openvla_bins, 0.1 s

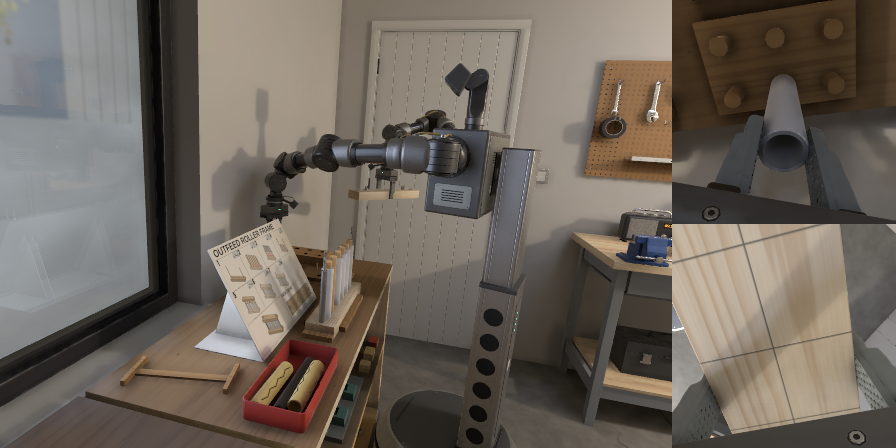R 233 -139 1895, -6 97 22, -54 -21 82, 85. L -244 43 1552, -6 98 21, -58 13 -81, 32. Camera 545, 6 -98 -21

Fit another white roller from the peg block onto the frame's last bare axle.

128 128 128 128 128 128 173 128 128 128 128 128 128 53
